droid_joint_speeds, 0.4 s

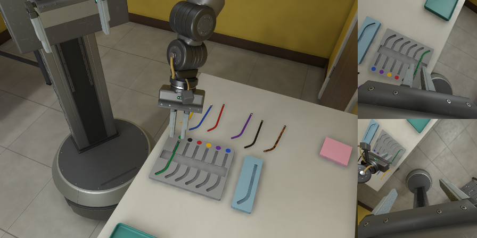R joints 158 1 -138 102 -29 58 -166, 451 -72 1187, 0 0 -100, 0 -100 0, 110. L joints 108 21 -122 106 -42 -4 132, 566 90 903, 27 -29 -92, -67 -74 4, 18. Torso joints 686. Camera 1006 -189 1514, -57 37 -73, 54 84 0

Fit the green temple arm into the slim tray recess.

[0.00, 0.00, 0.00, 0.01, 0.00, -0.01, 0.00, 0.00, -0.32, 0.00, -0.09, -0.08, 0.39, -0.29, -0.59, 0.84, 0.003]
